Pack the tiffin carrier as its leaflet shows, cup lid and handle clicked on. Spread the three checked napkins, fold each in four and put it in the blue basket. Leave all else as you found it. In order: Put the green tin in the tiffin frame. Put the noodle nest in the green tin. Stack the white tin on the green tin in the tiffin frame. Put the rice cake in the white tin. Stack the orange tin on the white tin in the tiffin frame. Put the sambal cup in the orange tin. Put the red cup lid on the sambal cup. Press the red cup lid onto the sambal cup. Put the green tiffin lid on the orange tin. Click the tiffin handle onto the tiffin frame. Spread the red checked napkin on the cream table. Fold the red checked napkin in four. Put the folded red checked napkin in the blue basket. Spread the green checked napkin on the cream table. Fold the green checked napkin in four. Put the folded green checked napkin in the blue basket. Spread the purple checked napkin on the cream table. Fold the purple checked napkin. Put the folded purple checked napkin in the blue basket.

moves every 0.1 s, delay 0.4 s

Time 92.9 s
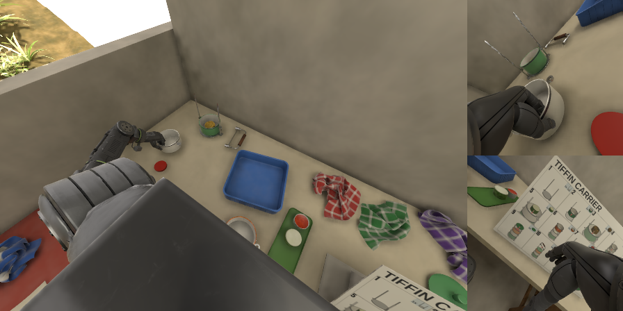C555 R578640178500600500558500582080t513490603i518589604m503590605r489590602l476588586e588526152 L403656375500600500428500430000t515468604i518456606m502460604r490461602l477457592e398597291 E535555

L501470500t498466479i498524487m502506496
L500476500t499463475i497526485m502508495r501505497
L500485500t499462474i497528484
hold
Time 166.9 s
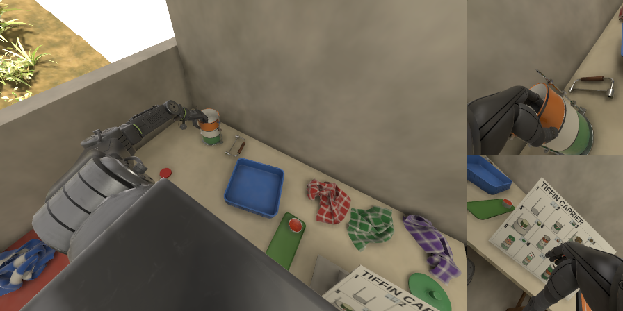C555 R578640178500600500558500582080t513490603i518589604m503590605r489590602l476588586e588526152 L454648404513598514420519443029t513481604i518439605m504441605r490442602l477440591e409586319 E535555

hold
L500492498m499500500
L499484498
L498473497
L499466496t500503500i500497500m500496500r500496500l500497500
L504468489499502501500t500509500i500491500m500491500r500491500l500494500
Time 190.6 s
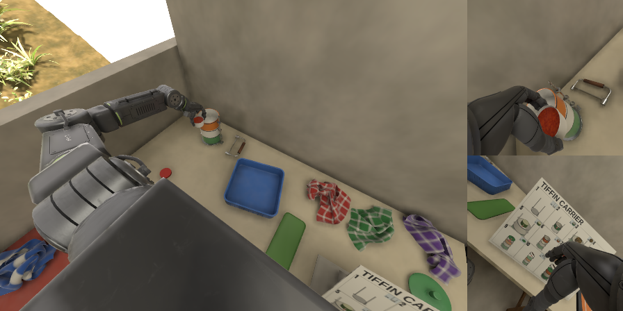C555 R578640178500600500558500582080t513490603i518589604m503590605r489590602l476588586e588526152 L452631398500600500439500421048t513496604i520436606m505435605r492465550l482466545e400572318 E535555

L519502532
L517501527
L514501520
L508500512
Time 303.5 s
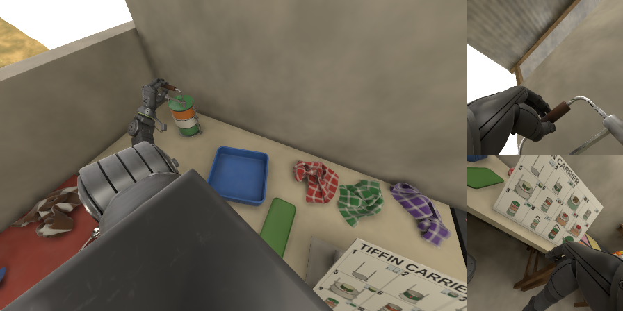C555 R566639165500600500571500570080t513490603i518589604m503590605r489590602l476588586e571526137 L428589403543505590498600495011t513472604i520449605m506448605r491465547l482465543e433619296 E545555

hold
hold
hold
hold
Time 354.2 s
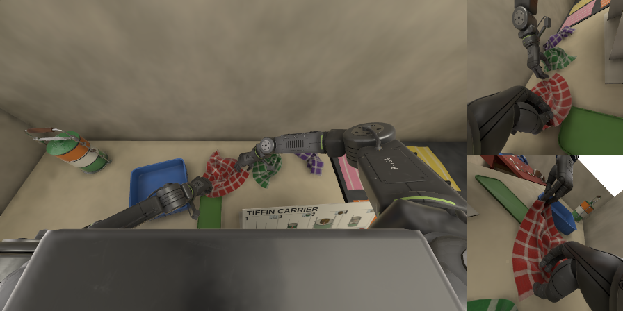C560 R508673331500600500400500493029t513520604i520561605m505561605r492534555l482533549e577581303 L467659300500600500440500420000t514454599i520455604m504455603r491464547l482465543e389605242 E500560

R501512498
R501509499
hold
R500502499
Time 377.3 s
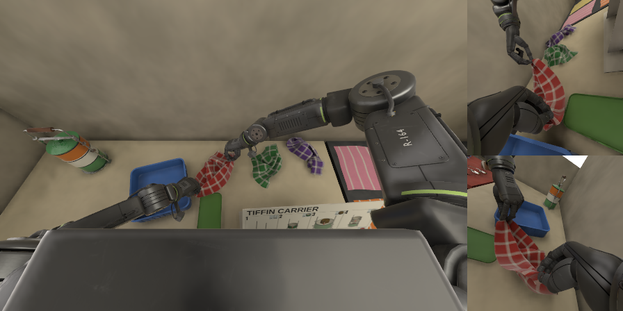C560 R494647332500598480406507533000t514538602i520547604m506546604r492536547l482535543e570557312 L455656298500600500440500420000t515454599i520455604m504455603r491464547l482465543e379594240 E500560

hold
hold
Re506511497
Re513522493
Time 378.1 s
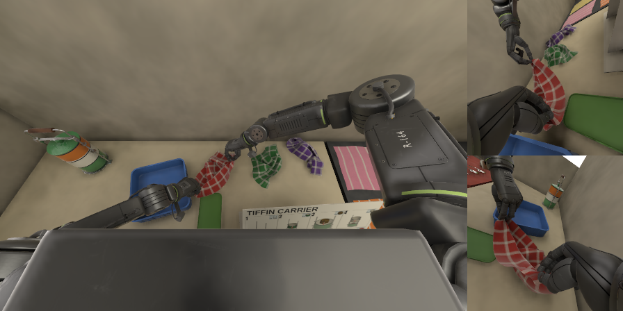C560 R494648333500598480406506533000t514538602i520547604m506546604r492536547l482535543e572560312 L456656298500600500440500420000t515454599i520455604m504455603r491464547l482465543e380594241 E500560

hold
R501500500
hold
hold
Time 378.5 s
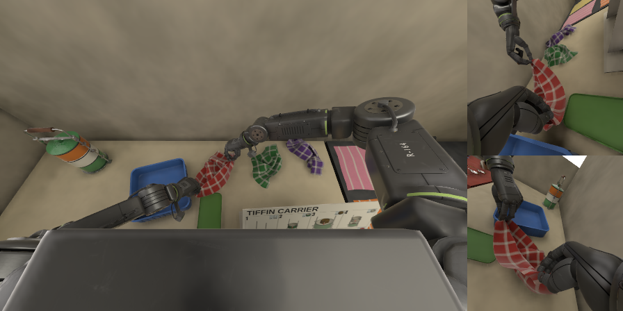C560 R494647332500598480406506533000t514538602i520547604m506546604r492536547l482535543e577571307 L456656298500600500440500420000t515454599i520455604m504455603r491464547l482465543e380594241 E500560

hold
R501496499501501500500 L501495501500501500500
R502492499502502499500 L501490504
R503486500503503499500 L501483508
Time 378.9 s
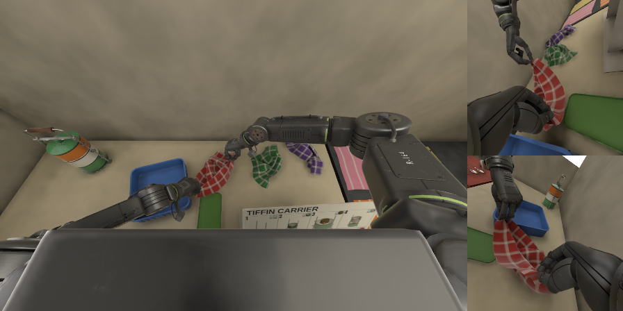C560 R494647333500598480406506533000t514538602i520547604m506546604r492536547l482535543e578574306 L456656298500600500440500420000t515454599i520455604m504455603r491464547l482465543e380594241 E500560

R504482501503504499500 L501477510500501500500
R505479502504505500500 L502474512500502500500
R505478502504505500500 L502472513
R505479502504505500500 L502472513500502500500
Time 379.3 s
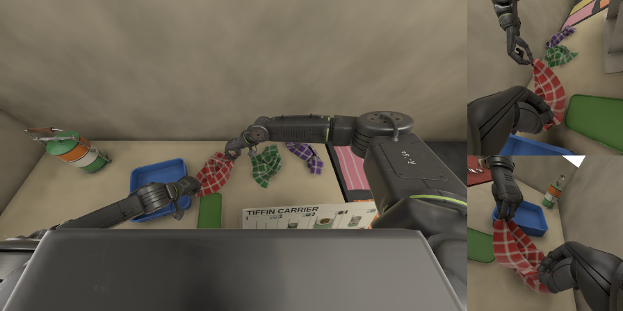C560 R495645333500598482406506535000t514538602i520547604m506546604r492536547l482535543e579572306 L456654299500600500440500420000t515454599i520455604m504455603r491464547l482465543e379593242 E500560

R505478502504505499500 L502472513
R505479501504505499500 L501472513500502500500
R504478501504505499500 L501472513
R505479501504505499500 L501472513501502500500
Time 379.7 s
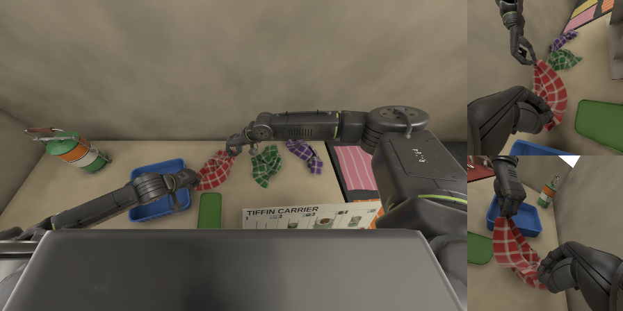C560 R496639334499599486409505540000t514538602i520547604m506546604r492536547l482535543e582568305 L456645304500600500438500421000t515454599i520455604m504455603r491464547l482465543e378591247 E500560

R504478502504505500500 L502473513
R505478502505506500500 L502473513500502500500
R505478502505506500500 L502472513
R505479501504505499500 L502472513500502500500
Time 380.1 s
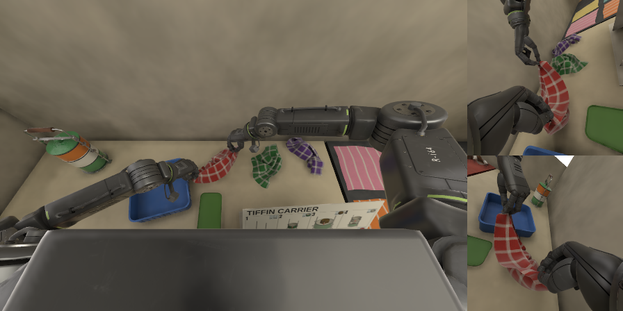C560 R497632335500600491411504546000t514538602i520547604m506546604r492536547l482535543e585564305 L456636308500600500437500423000t515454599i520455604m504455603r491464547l482465543e377589251 E500560

R505479502504505499500 L502472514
R506479502504505499500 L502475516501502500500
R507480502503505500500 L503477519
R509481503502505500500 L504480521500502500500
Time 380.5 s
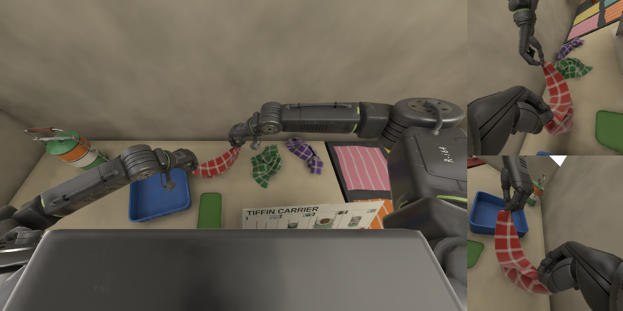C560 R499625336500600496414502552000t514538602i520547604m506546604r492536547l482535543e588562303 L457626313500600499435500424000t515454599i520455604m504455603r491464547l482465543e378588257 E500560

R511482504501506500500 L505481523500502500500
R513483504500506500500e508488496 L505482524500502500500e508497525
R514484504500506500500i498491497 L506482524500502500500e507491527
R514483504500506500500 L505482524500502500500e505486527
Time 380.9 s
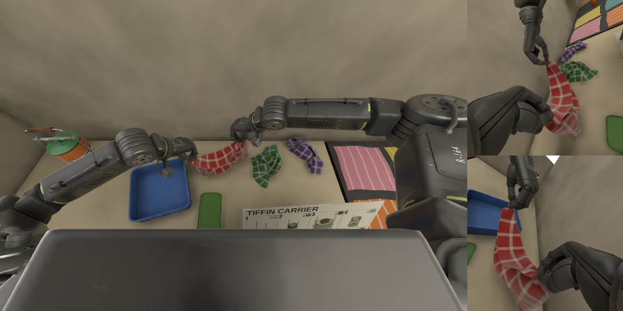C560 R501617338500600500418500557000t514538602i520547604m506546604r492536547l482535543e591559302 L458618320500600500434500425000t515454599i520455604m504455603r491464547l482465543e380588263 E500560

R513483504500506500500 L505482524501502500500e505485526
R513483504500506499500 L505482524501502500500e507488524
R513483504500505499500 L505482524501502499500e508488523
R513483504500505500500 L505482524500502499500e508486523
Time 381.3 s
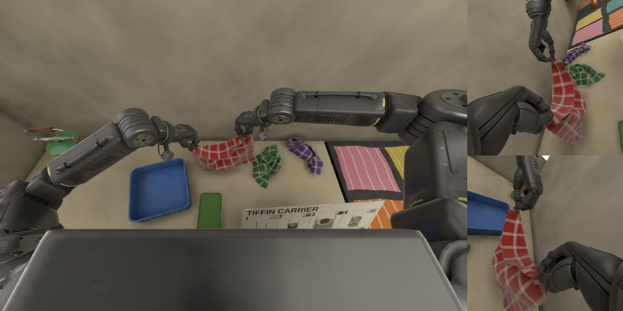C560 R505612339500600500422500562000t514538602i519547604m506546603r492536547l482535543e594555300 L459613328500600499432499427000t515454599i520455604m504455603r491464547l482465543e382585271 E500560

R514484505500505500500 L505483523500502500500e507484522
R512486504500505500500 L504485519e506485519
R509489502500504500500 L504488515501501500500e505487515
R505493501
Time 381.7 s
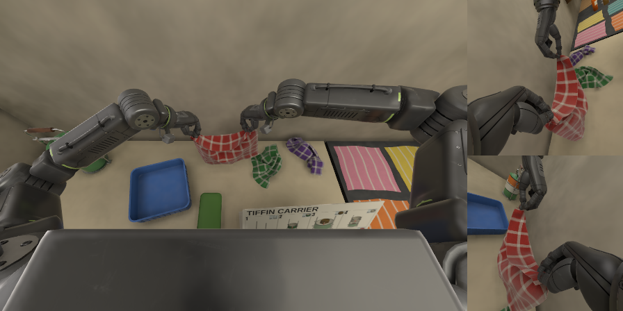C560 R510607341501600500426501567000t514538602i519547604m506546603r492536547l482535543e596552298 L461607336500600500430500429000t515454599i520455604m504455603r491464547l482465543e384581279 E500560

L501496504
hold
hold
hold
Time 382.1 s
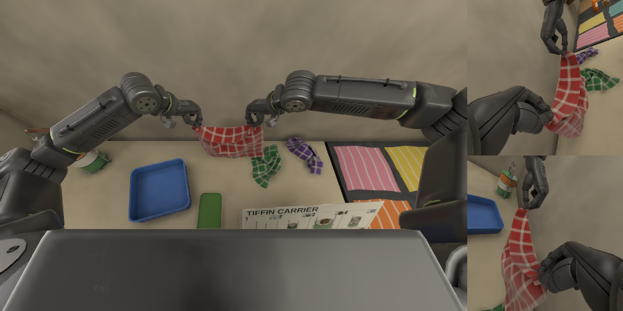C560 R513603342500600500429500571000t514538602i519547604m506546603r492536547l482535543e598550297 L462603342500600500429500430000t515454599i520455604m504455603r491464547l482465543e385576284 E500560

hold
hold
hold
L500499498
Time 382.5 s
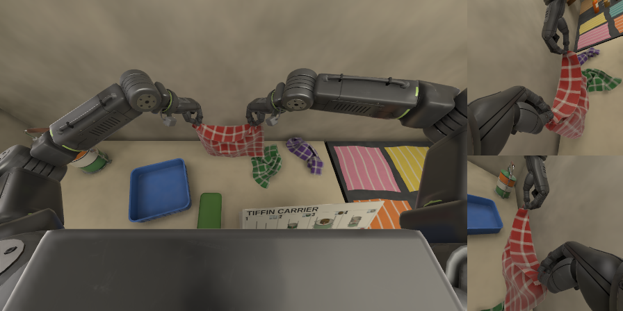C560 R513603342501600500429501571000t514538602i519547604m506546603r492536547l482535543e598550297 L462603343500600500429500430000t515454599i520455604m504455603r491464547l482465543e386576284 E500560

hold
hold
hold
hold
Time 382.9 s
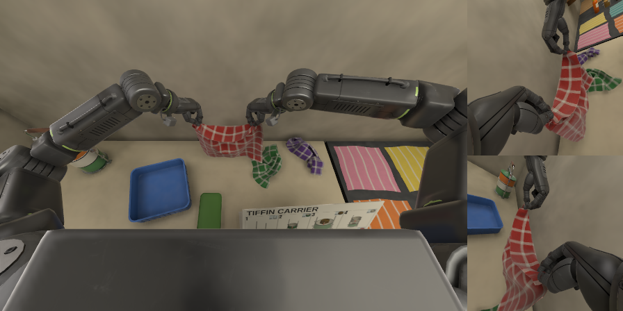C560 R513603342501600500429501571000t514538602i519547604m506546603r492536547l482535543e598550297 L462603343500600500429500430000t515454599i520455604m504455603r491464547l482465543e386576284 E500560

hold
hold
hold
hold
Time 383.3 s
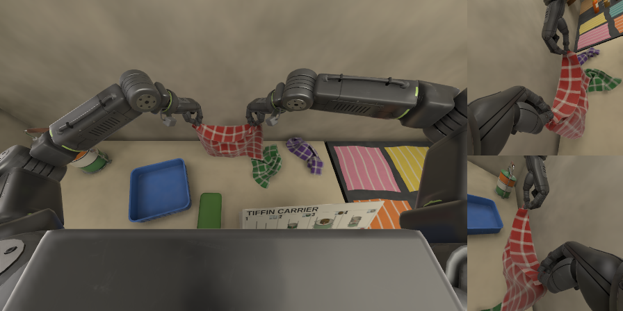C560 R513603342501600500429501571000t514538602i519547604m506546603r492536547l482535543e598550297 L462603342500600500429500430000t515454599i520455604m504455603r491464547l482465543e386576284 E500560

hold
hold
hold
hold
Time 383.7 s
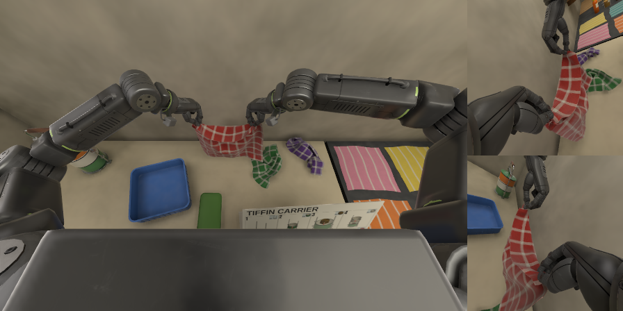C560 R513603342501600500429501571000t514538602i519547604m506546603r492536547l482535543e598550297 L462603342500600500429500430000t515454599i520455604m504455603r491464547l482465543e386576284 E500560

hold
hold
hold
R501499498
R501494498e500496500 L500494499e501495502
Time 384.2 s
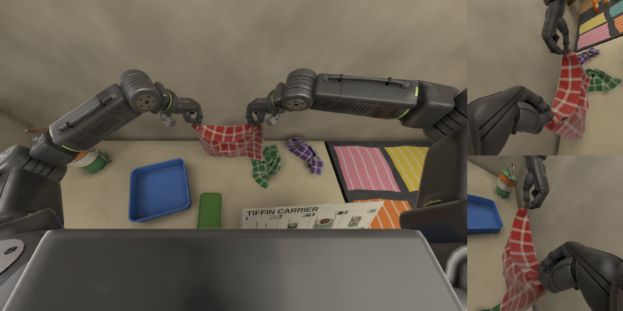C560 R513603342501600500429501571000t514538602i519547604m506546603r492536547l482535543e598550297 L462603342500600500429500430000t515454599i520455604m504455603r491464547l482465543e386576284 E500560

R501486499e500488500 L500486499e501487502
R500476499e499480501 L500477499e501479502
R500470499e499474501 L500471498e502475502
R500470498e499473501 L500470498e502473502
R500473498e499474501 L500473498e502474502
R500480499e499478501 L501480499e502477501
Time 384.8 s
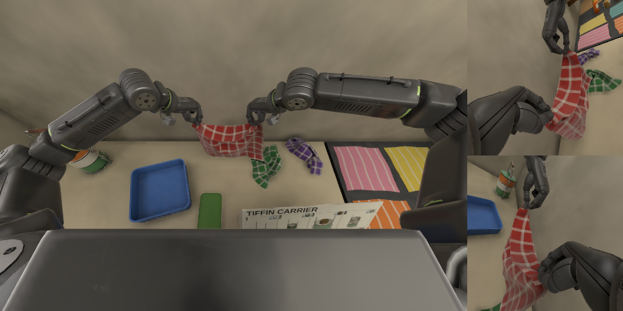C560 R513602342501600500429501571000t514538602i519547604m506546603r492536547l482535543e599550296 L462602342500600500429500430000t515454599i520455604m504455603r491464547l482465543e385576284 E500560

hold
hold
L500499499
hold
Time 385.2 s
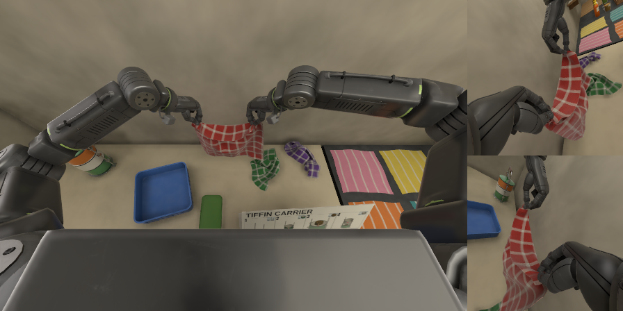C560 R513601342501600500429501571000t514538602i519547604m506546603r492536547l482535543e599549297 L462602342500600500429500429000t515454599i520455604m504455603r491464547l482465543e385575285 E500560

hold
hold
B500501502
B498504512
B495508528
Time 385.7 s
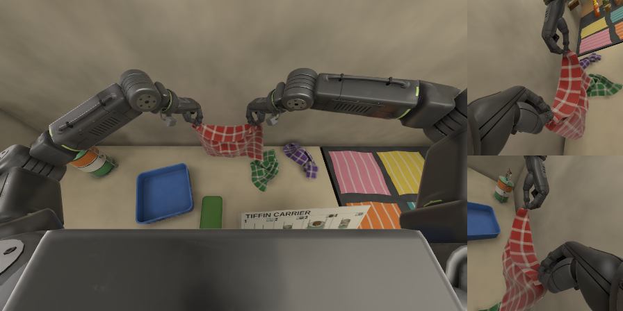C560 R513603342501600500429501571000t514538602i519547604m506546603r492536547l482535543e598550297 L462603342500600500429500430000t515454599i520455604m504455603r491464547l482465543e385576284 E500560

B491512544
B489516556
B487519564
B486520569
B486520570
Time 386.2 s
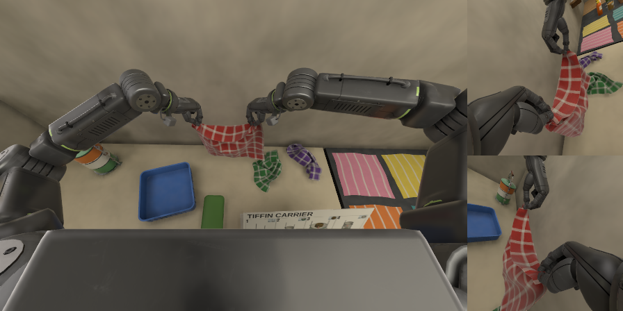C560 R513603342500600499429500571000t514538602i519547604m506546603r492536547l482535543e595550297 L462603342500600500429500429000t515454599i520455604m504455603r491464547l482465543e382576281 E500560

B487519567
B489517559
B491514547
B494509533
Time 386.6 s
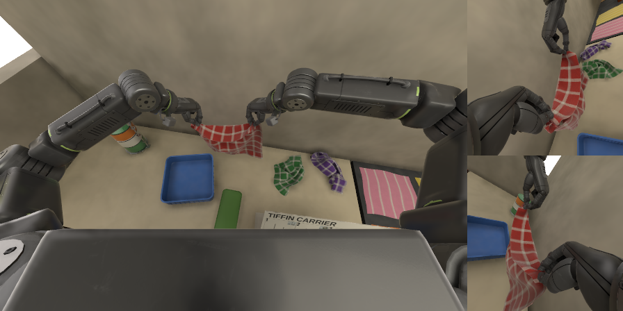C560 R513602342501600500429501571000t514538602i519547604m506546603r492536547l482535543e596550298 L462603342501600500429501430000t515454599i520455604m504455603r491464547l482465543e383576280 E500560

B497505517
Lm499517489 B500502508
L504499500499500501500 B503502512
B505505524
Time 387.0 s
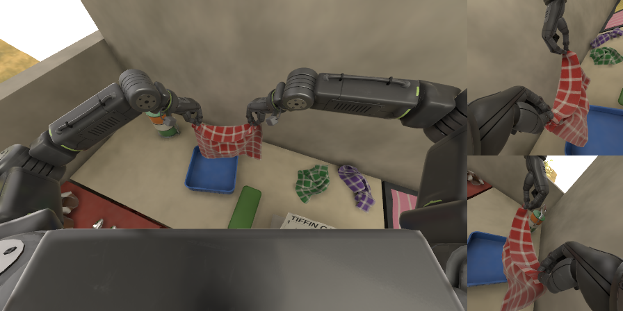C560 R513602342501600500429501571000t513538602i519547604m506546603r492536547l482535543e599550298 L462603343501600500429501430000t515454599i520455604m504456603r491464547l482465543e386576283 E500560

B507508537
B508511548
B510513558
B511515566
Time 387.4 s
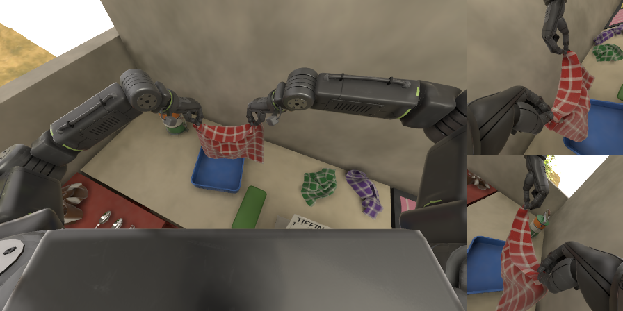C560 R513603343500600500429500571000t513538602i519547604m506546603r492536547l482535543e596550299 L462602343500600500429500430000t515454599i520455604m504456603r491464547l482465543e383576284 E500560

B512516572
B513517576
L500499498 B513518578
B513518579
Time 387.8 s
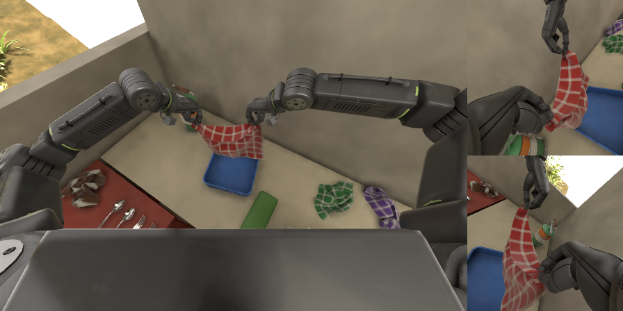C560 R513602342501600500429501571000t513538602i519546604m506546604r492536547l482535543e596550300 L462603343500600499429499429000t515454599i520455604m504456603r491464547l482465543e383576282 E500560

B513517578
B513516575
Rt502516493 B512516569
B511514562
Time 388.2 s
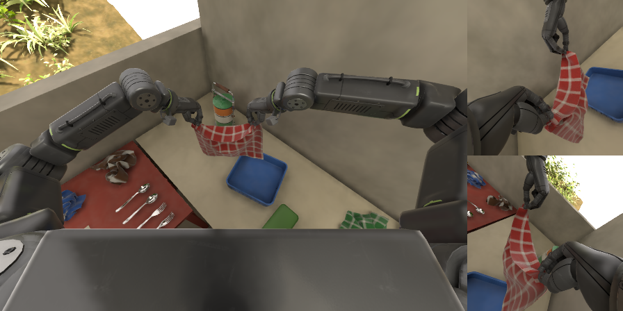C560 R513603342500600500429501571000t513538602i519546604m506546604r492536547l482535543e595550300 L462603342500600499429499430000t515454599i520455604m504456603r491464547l482465543e382576282 E500560

Rm498492496 B509512553
Ri499491496m498491496 B507509543
Rm499490496 B505507532
Rt503516492 B504504521
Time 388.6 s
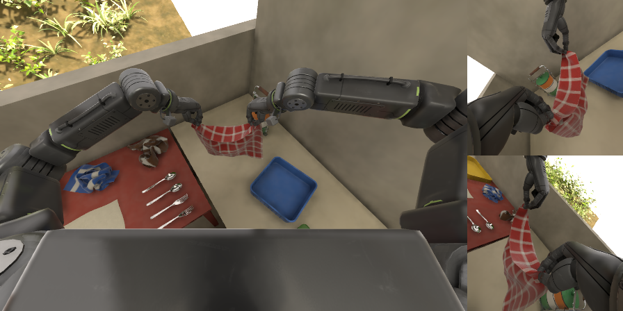C560 R513602342501600500429501571000t513539602i519546604m506546604r492536547l482535543e597550299 L462603342500600499429500430000t515454599i520455604m504456603r491464547l482465543e384576282 E500560

hold
hold
hold
hold
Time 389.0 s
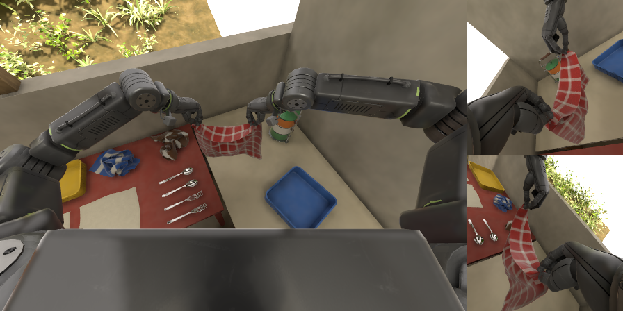C560 R513602342501600500429501571000t513539602i520547605m505546604r492536547l482535543e599550297 L462603342500600499429500430000t514454599i520455604m504456603r491464547l482465543e386576284 E500560

hold
hold
hold
hold
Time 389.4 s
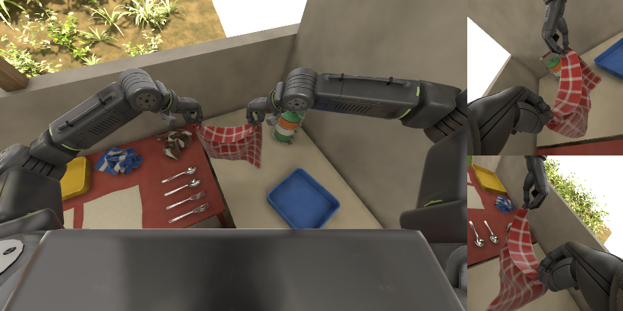C560 R513602342500600500429501571000t513539602i520546605m505546604r492536547l482535543e598550297 L462602342500600499429499430000t514454599i520455604m504456603r491464547l482465543e385576285 E500560

hold
hold
hold
hold
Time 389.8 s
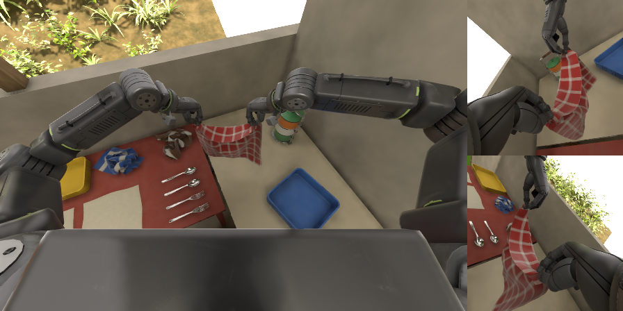C560 R513602342501600500429501571000t513539602i520546605m505546604r492536547l482535543e599550297 L462603342500600499429500430000t514454599i520455604m504456603r491464547l482465543e386576285 E500560

hold
hold
hold
hold
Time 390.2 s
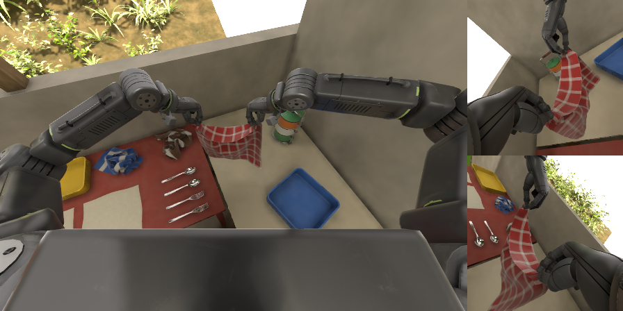C560 R513602342501600500429501571000t513539602i520546605m505546604r492536547l482535543e598550297 L462603342500600499429500430000t514454599i520455604m504456603r491464547l482465543e386576285 E500560

R501498505502500500500 L501498504502498500500
R501496514503499501500 L502496510503497500500
R501494525505499502500 L503494519506494500500
R502493534507499502500 L503493526508493501500
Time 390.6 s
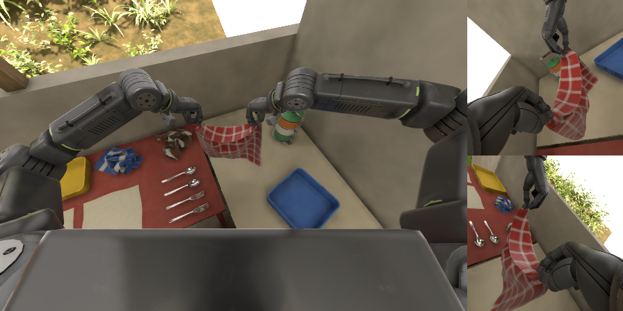C560 R513602342501600500429501571000t513539602i520546605m505546604r492536547l482535543e598550297 L462603342500600499429500430000t514454599i520455604m504456603r491464547l482465543e386576285 E500560

R503492539509499503500 L504492530509491501500
R503492541509498503500 L504491531509491501500
R503491541509498503500 L504491531509491500500
R503491541509498502500e490499508 L504490531510491500500
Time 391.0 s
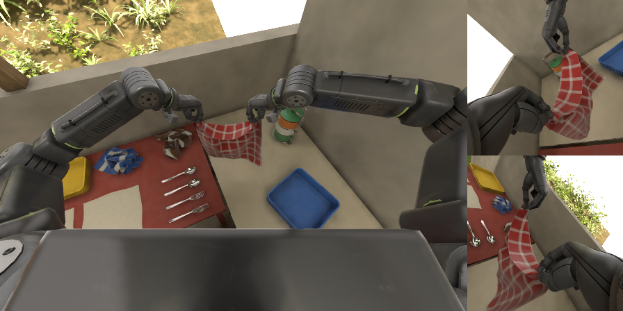C560 R513601348499600503429497570000t513539602i520546605m505546604r492536547l482535543e597550298 L463601347500600503432502427000t514454599i520455604m504456603r491464547l482465543e388576287 E500560

R503490541510499502500e489499508 L504491531510490500500
R502491541510499503500e487499510 L504491531510490501500
R502491541510499503500e486502509 L504491531510490501500
R502491541509498503500 L504491531510491501500
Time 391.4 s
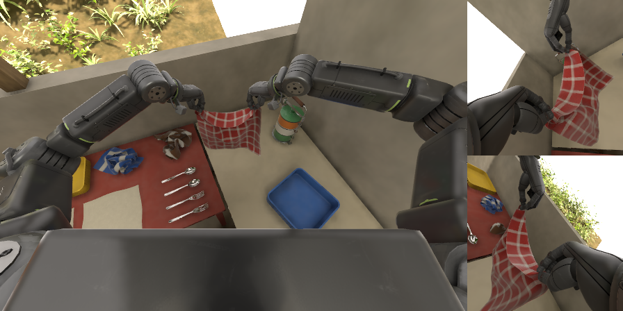C560 R514599362496599513427489568000t513539602i520546604m505546604r492536547l482535543e594551300 L464599358498599513440509421000t514454599i520455604m504456603r491464547l482465543e392577291 E500560

R503491541509498503500 L505491531510491501500
R503491541510499503500 L505492531510491501500
R503491541510499503500 L504491531510491500500
R503492541510499502500 L504491531510491500500
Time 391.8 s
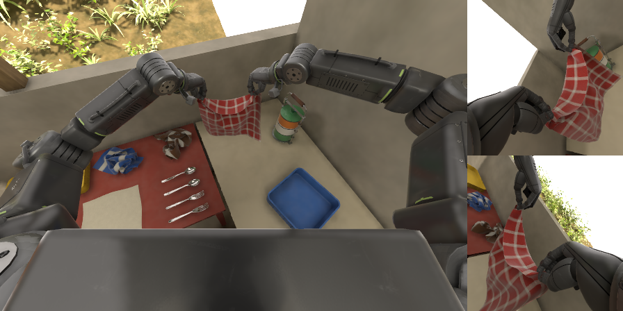C560 R515595378493597524427479565000t513539602i520546604m505546604r492536547l482535543e590550303 L465595371495597525450519415000t515454599i520455604m504456603r491464547l482465543e398577296 E500560

R502491541509499502500 L504491531510490500500
R502491541509499502500 L505491531510490501500
R502491541509498503500 L505491531510491501500
R502492540510498503500 L504491530510491501500
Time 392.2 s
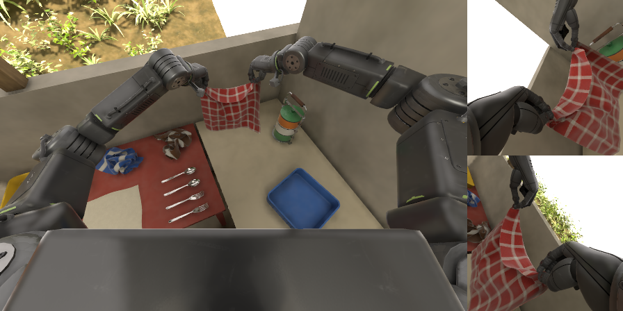C560 R515593391489594532426471561000t513539602i520546604m505546604r492536547l482535543e584553306 L466593380492594533458527413000t515454599i520455604m504456603r491464547l482465543e404578300 E500560

R502494533508499502500 L503493525509492501500e520496510
R501496525507500502500 L503494519507494500500
R500497514 L502496511505496500500
hold
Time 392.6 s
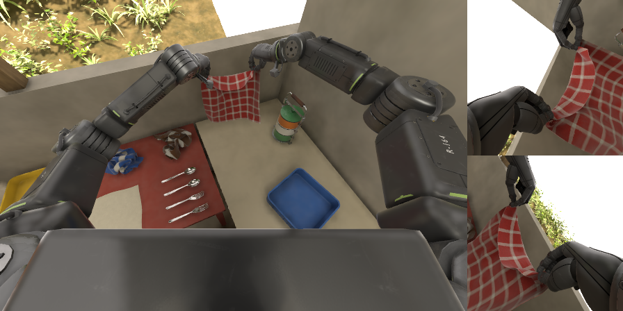C560 R516590406486590541426463556000t513539602i520546604m505546604r492536547l482535543e574557311 L468590392487590542467536413000t515454599i520455604m504456603r491464547l482465543e412578304 E500560

hold
hold
hold
hold
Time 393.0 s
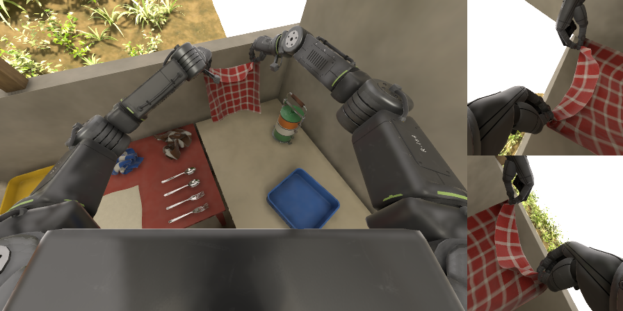C560 R517589415484587547426458553000t513539602i520546604m505546604r492536547l482535543e565560312 L468589398484587547473542413000t515454599i520455604m504456603r491464547l482465543e416577306 E500560

hold
R500498496
R499498495
hold
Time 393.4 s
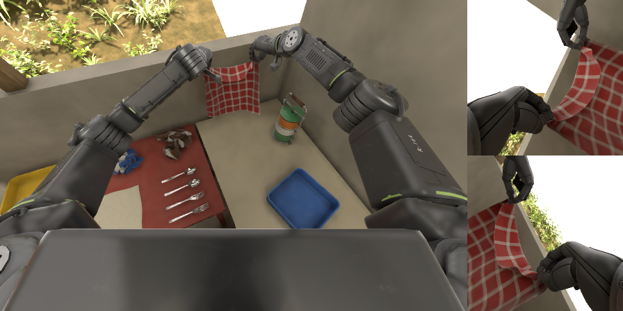C560 R517589415484587547427457553000t513539602i520546604m505546604r492536547l482535543e565560313 L468589399484586548474543414000t515454599i520455604m504456603r491464547l482465543e416577306 E500560

hold
hold
hold
hold
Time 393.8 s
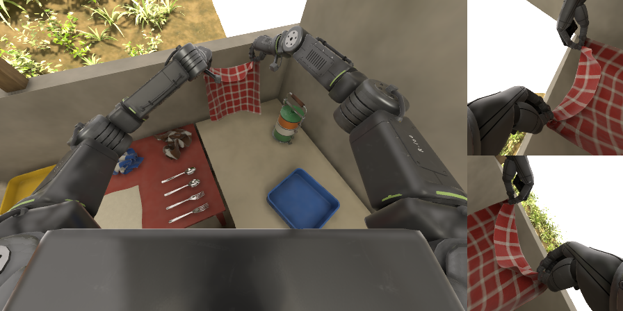C560 R517589415484587547427457553000t513539602i520546604m505546604r492536547l482535543e566560312 L468589399484586548474543414000t515454599i520455604m504456603r491464547l482465543e416577306 E500560

R500500497 L500500498
R500504497e495504501 L500504498e502504501
R500511497e495511501 L500511498e502511501
R500519498e495519501 L500519499e502519501
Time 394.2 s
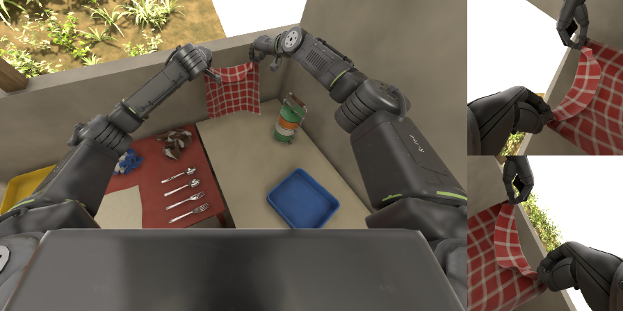C560 R516589415484587547427457553000t513539602i520546604m505546604r492536547l482535543e566560313 L468589399484586548474543414000t515454599i520455604m504456603r491464547l482465543e416577306 E500560

R500527498e495526501 L500527499e502526501
R500531498e494531501 L500532499e502530500
R500529497e495529501 L500529499e502528500
R500524497e496526501 L500525498e502525501
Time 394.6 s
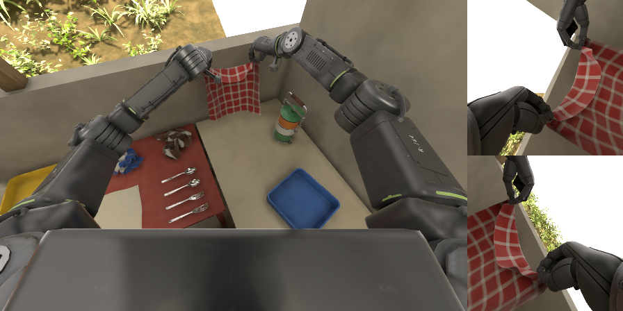C560 R517589415484587548427457553000t513539602i520546604m505546604r492536547l482535543e566561313 L468589399484586548474543414000t515454599i520455604m504456603r491464547l482465543e416579306 E500560

R500524497e496526501 L499524498e502525501
R500524497e495527501 L499525498e502526501
R500525497e495527501 L500525499e502526501
R500524497e496526501 L500524499e502525501
